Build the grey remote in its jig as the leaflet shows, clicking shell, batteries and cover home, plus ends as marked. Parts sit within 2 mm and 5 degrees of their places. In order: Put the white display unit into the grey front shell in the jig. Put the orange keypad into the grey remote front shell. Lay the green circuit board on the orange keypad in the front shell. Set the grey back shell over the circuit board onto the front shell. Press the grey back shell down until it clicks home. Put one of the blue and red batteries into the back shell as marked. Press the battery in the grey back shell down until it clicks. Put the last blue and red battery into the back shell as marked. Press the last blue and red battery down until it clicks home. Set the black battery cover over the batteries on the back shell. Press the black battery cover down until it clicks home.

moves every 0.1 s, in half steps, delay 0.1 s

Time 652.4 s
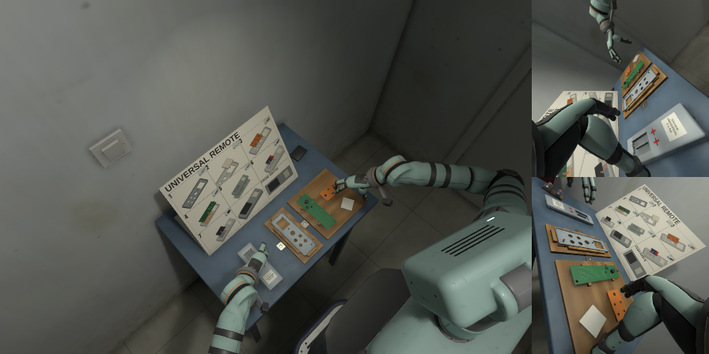C560 R565764382500600500406500533080t513490603i518589604m503590605e660721364 L488763326487595528453519414081t513510603i518411604m503411605e468723223

R501496498
R503494497
hold
hold
hold
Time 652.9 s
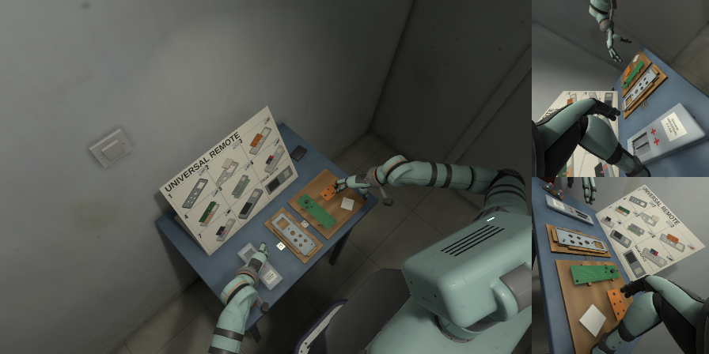C560 R565764382500600500406500533080t513490603i518589604m503590605e660720364 L488763326487595528453519414081t513510603i518411604m503411605e468723223

Rm500498500
Ri498500500m500484499
Ri496500500m500463488
Ri496500500m501453468
Ri497500500m502464463
Rm501484473
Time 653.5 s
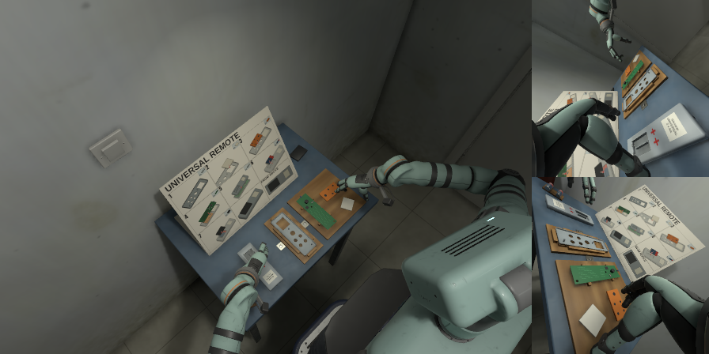C560 R565764382500600500406500533073t513490603i515589604m503562599e660720364 L488763326487595528453519414081t513510603i518411604m503411605e468723223

Rm501496488
Rm500499494
Rm500500496
R499508498t500506501i500495501m500500497
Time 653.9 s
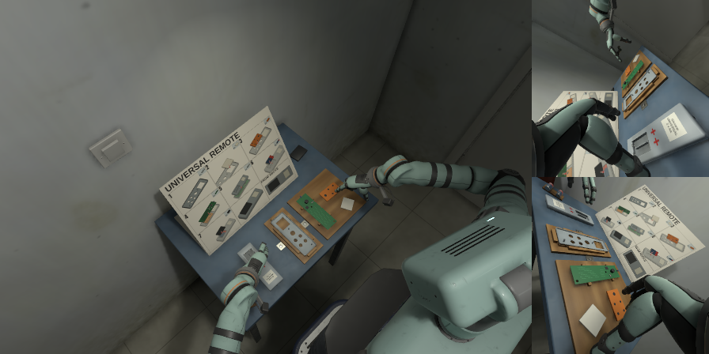C560 R565764382500600500406500533060t513489603i513589604m505536565e660720364 L488763326487595528453519414081t513510603i518411604m503411605e468723223

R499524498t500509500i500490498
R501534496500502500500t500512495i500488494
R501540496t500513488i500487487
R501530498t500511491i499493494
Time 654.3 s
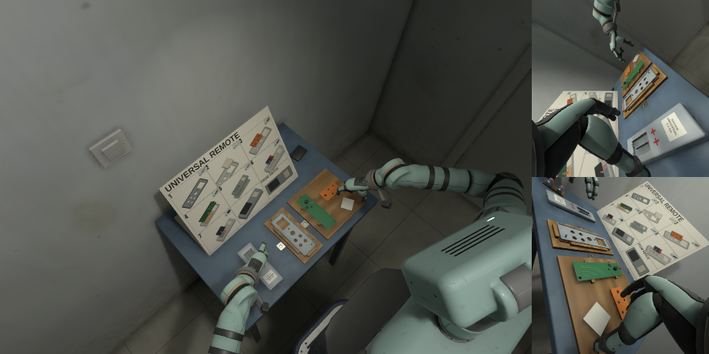C560 R565769382500600500406500533046t513499603i513578603m505537563e660723362 L488763326487595528453519414081t513510603i518411604m503411605e468723223

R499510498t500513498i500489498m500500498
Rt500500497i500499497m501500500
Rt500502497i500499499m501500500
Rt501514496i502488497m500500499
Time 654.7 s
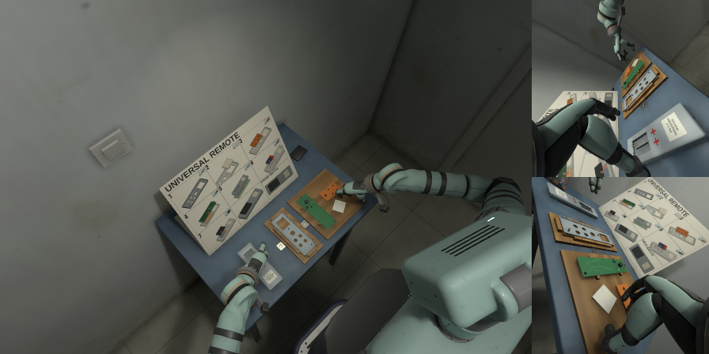C560 R565773381500600500406500534027t513512596i513566595m505537562e659726360 L488763326487595528453519414081t513510603i518411604m503411605e468723223

R499498498t500497499i500502498m499500500
R486496494t500500499i500501499
R472496492t500496498i499504498m500500501
R467498489t499496498i499504499
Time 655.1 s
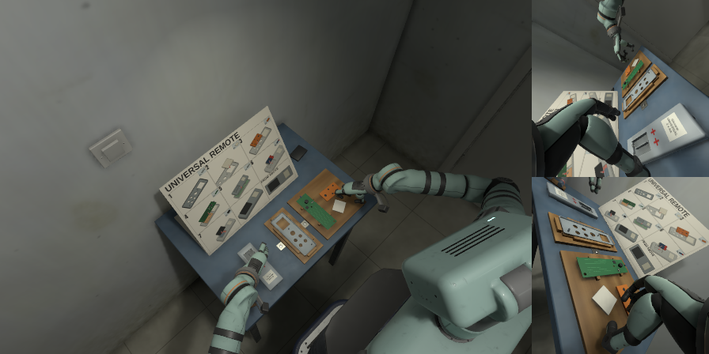C560 R563773381500600500406500534025t513513593i513566593m505536562e658726360 L488763326487595528453519414081t513510603i518411604m503411605e468723223

R470496490500502500500
R483496493
Rt500498500
hold
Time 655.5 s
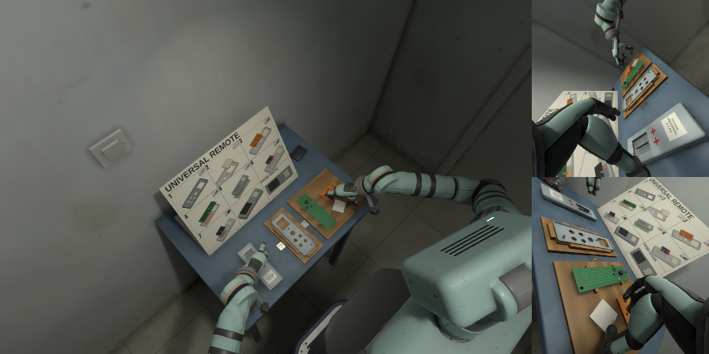C560 R557773379500600500406500535030t512510591i513569592m505537562e652730361 L488763326487595528453519414081t513510603i518411604m503411605e468723223

hold
R502510499
R502524499
R501532498
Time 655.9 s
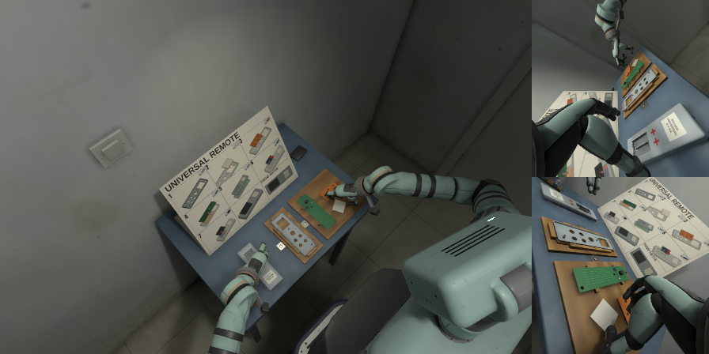C560 R558774379500600500406500534031t512509591i513570592m505537562e652730361 L488763326487595528453519414081t513510603i518411604m503411605e468723223

R501536498
R499530498
R499518498
R502508499
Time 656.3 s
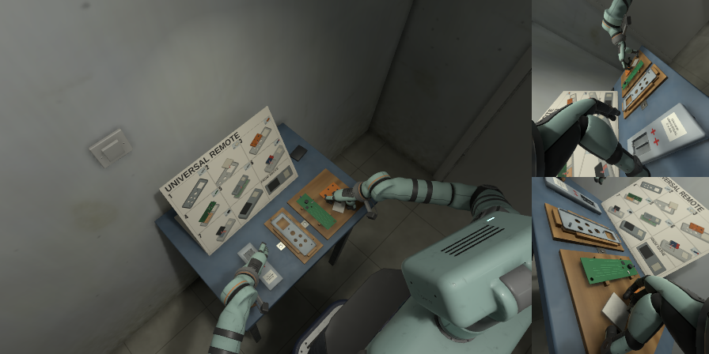C560 R557782379500600499406500534031t512509591i513570592m505537562e652733358 L488763326487595528453519414081t513510603i518411604m503411605e468723223

hold
hold
R502498499t501502500i501497500
R502492499t501505500i501495500
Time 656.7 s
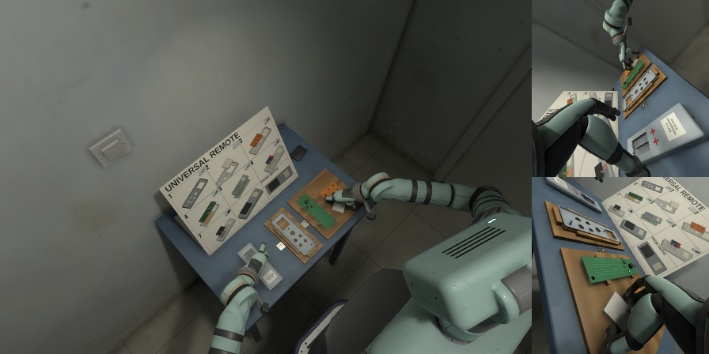C560 R558782379500600500406500535031t512509591i513570591m505537562e651733358 L488763326487595528453519414081t513510603i518411604m503411605e468723223

hold
Rt500505500i500495500
R501494498t500504500i500495500
Ri500495500
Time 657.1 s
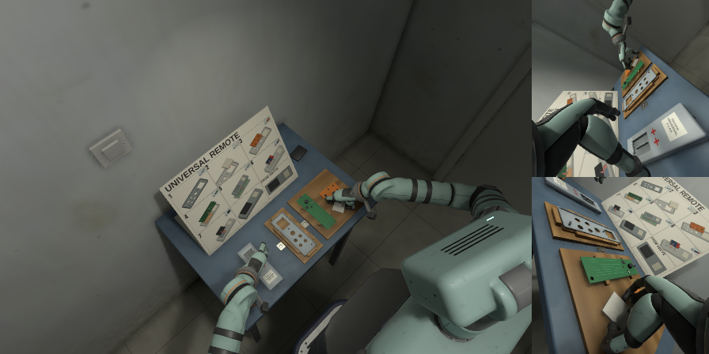C560 R558781379500600500406500534024t513514591i514565591m505537562e652733358 L488763326487595528453519414081t513510603i518411604m503411605e468723223

Ri501495500
Rt500499499i500499499
R502496499t500501499i500497499m500500497
R502486499t500502499i500498499
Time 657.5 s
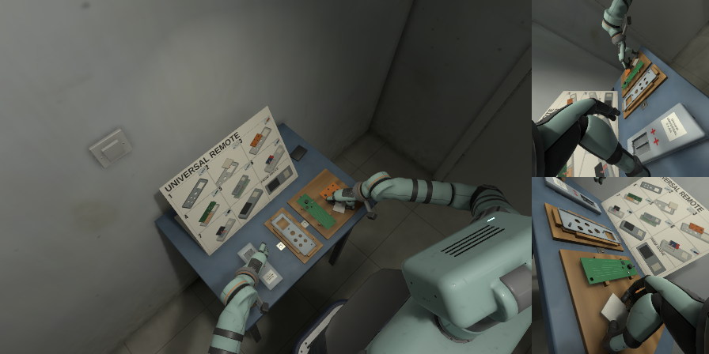C560 R558781379500600500406500534021t513515591i514561592m505537562e652733358 L488763326487595528453519414081t513510603i518411604m503411605e468723223

R499472498501498502500t501504499i501497499
R485456492504490507500t501504499i501496499m500500497
R469448486510480512500e489494514
R450460480518466518500i500495499m500500497e480502510
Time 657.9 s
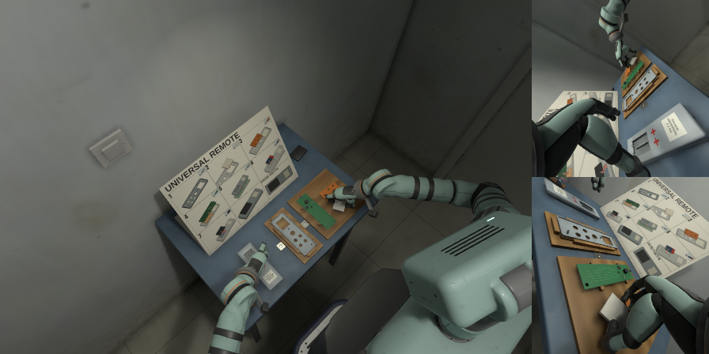C560 R556776379498600501405498531020t514516591i514561591m505537559e652731360 L488763326487595528453519414081t513510603i518411604m503411605e468723223

R434478474522454523500m500500497e470508511
R422488471523448520500e454504522
R415492469521446513500
R411496468512444498500
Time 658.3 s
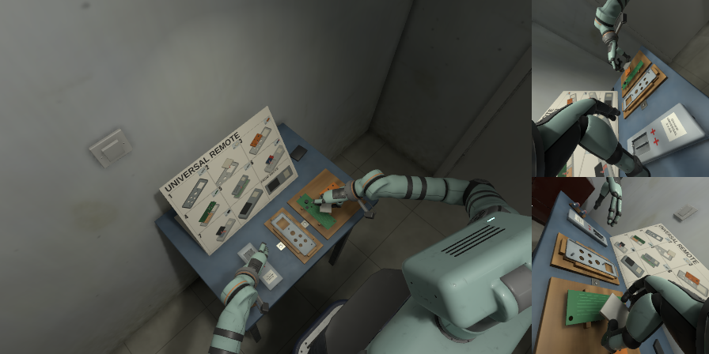C560 R542770374481597513402482498020t514516591i514561592m505537555e645732364 L488763326487595528453519414081t513510603i518411604m503411605e468723223

R409500469504444484500
R415502474494446475500e366464553
R420504478486450469500e357466533
R427508480480454468500
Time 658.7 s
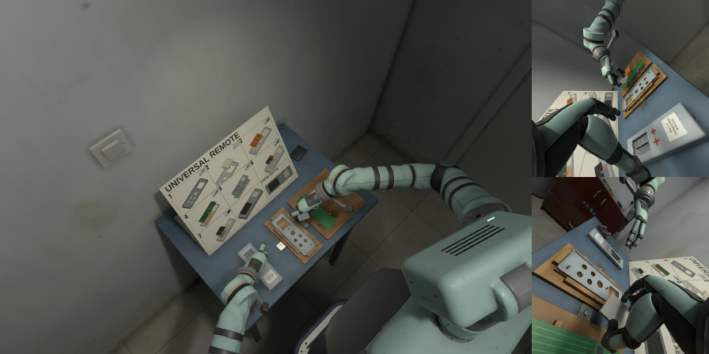C560 R522771368486599509410491457020t514516591i514561592m505537555e621726376 L488763326487595528453519414081t513510603i518411604m503411605e468723223

R437510479479460473500
R460514485487474483500
R483518493494490493500
R497512497498498499500
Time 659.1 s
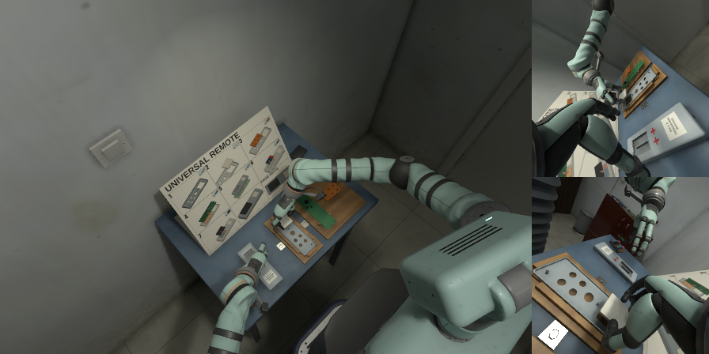C560 R509774364505600494425500433020t514516591i514561592m505537555e594721375 L488763326487595528453519414081t513510603i518411604m503411605e468723223

Rt499503499m500501499
hold
hold
R502502499
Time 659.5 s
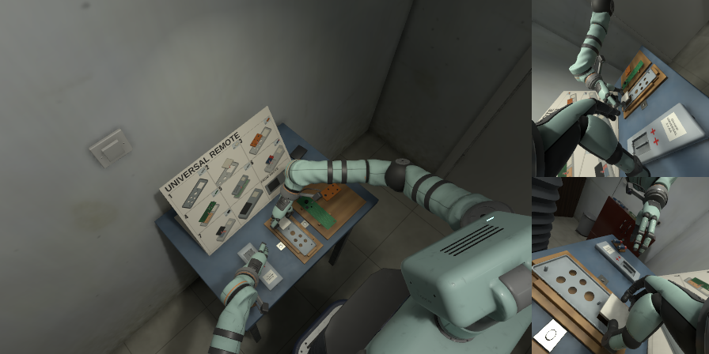C560 R508776363506600493426500433021t514516591i514561592m505537554e592721374 L488763326487595528453519414081t513510603i518411604m503411605e468723223

R502508501501498502500
R504510501
R504508499499498502500
R502504499
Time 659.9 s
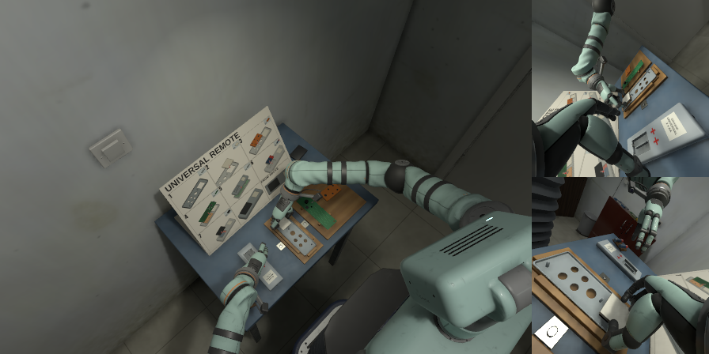C560 R509778364505600493427499432021t514516591i514561592m505538554e592722373 L488763326487595528453519414081t513510603i518411604m503411605e468723223

hold
hold
Ri501496499
Rt500501500i500499500
Rt500499500i500501500
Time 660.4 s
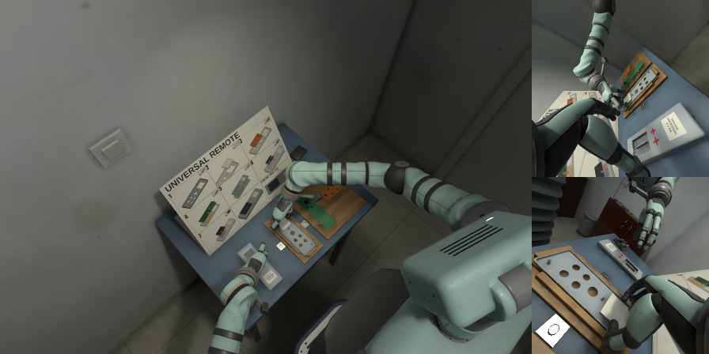C560 R509779364505600493427498432021t514516591i514561592m505538554e592723373 L488763326487595528453519414081t513510603i518411604m503411605e468723223

Rt500498500
Rt500497500i500503500
Rt499496500i499505500m500499503
Rm500500505
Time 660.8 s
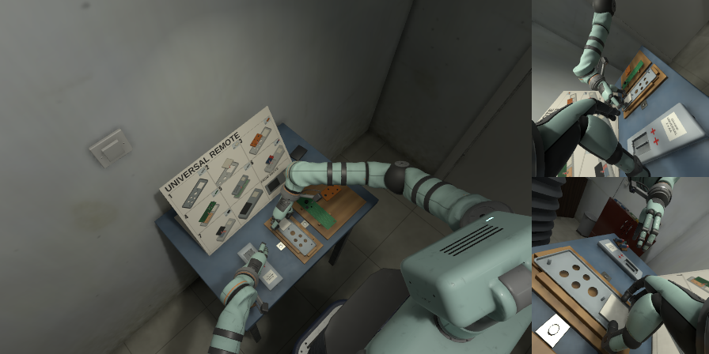C560 R509779364505600493427498432023t513514591i514563592m505538554e592723373 L488763326487595528453519414081t513510603i518411604m503411605e468723223

Rt500498500m500500505
Rm500500505
Rm500499504
hold
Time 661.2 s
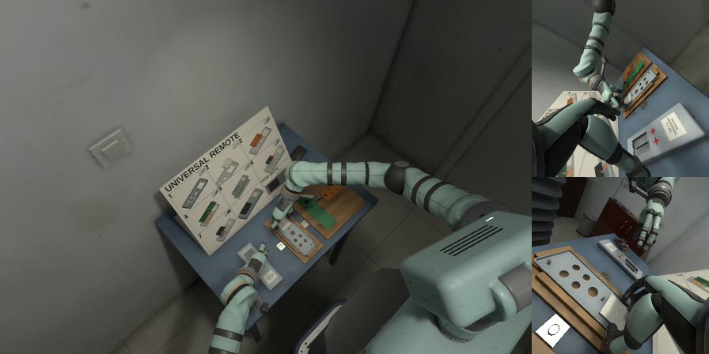C560 R509779364505600493427498432028t513511591i513567592m505537559e592723373 L488763326487595528453519414081t513510603i518411604m503411605e468723223

hold
R502484499t500497501i500503500
R504468501501498502500
R517458507507486508500
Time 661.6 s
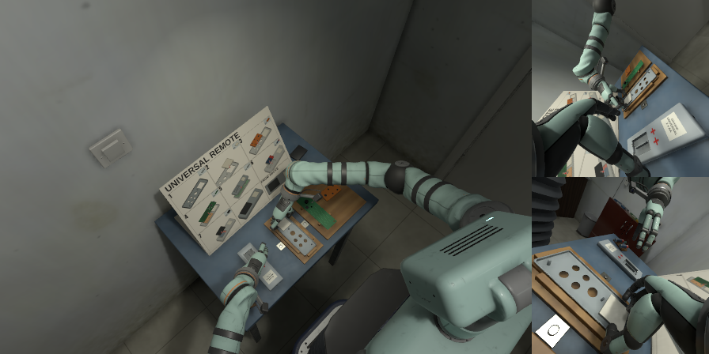C560 R509778364505600493427498432028t513511591i513567592m505536562e592722373 L488763326487595528453519414081t513510603i518411604m503411605e468723223

R532456517513472515500
R545472524519460521500
R553490530524452524500
R558498533527448521500
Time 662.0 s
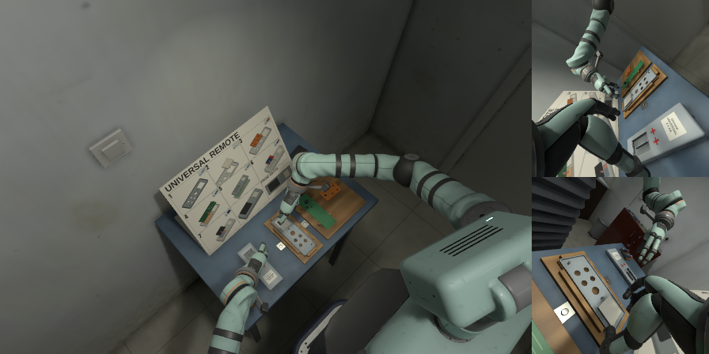C560 R514770368494600502442498419032t513508592i513570592m505536562e600720377 L488763326487595528453519414081t513510603i518411604m503411605e468723223

R560500534526446515500
R560500538523442506500
R560500540517440495500
R560500540511440486500
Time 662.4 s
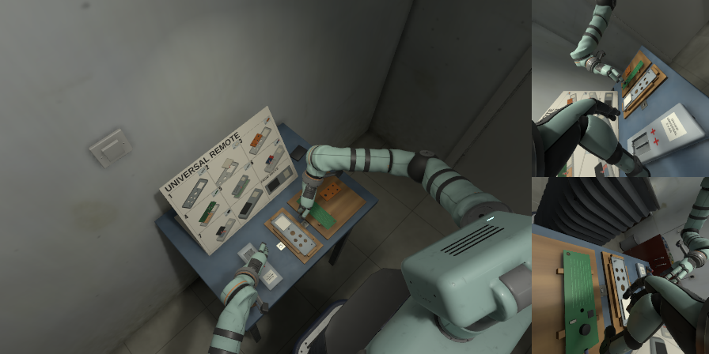C560 R527770376478596515480511403032t513508592i513570592m505536562e609719380 L488763326487595528453519414081t513510603i518411604m503411605e468723223

R561502542507440481500
R559502543501440477500
R556500541498442473500
R551500537494448475500
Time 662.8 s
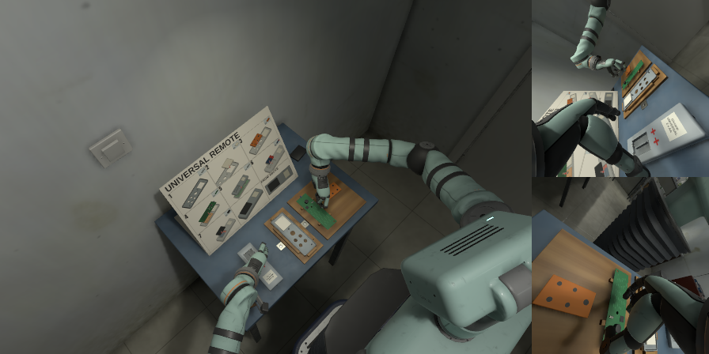C560 R540771385483598510527515405032t513508592i513570592m505536562e606713383 L488763326487595528453519414081t513510603i518411604m503411605e468723223

R545500532491454478500
R532500524492464481500
R521498515496476487500
R512498507498488492500
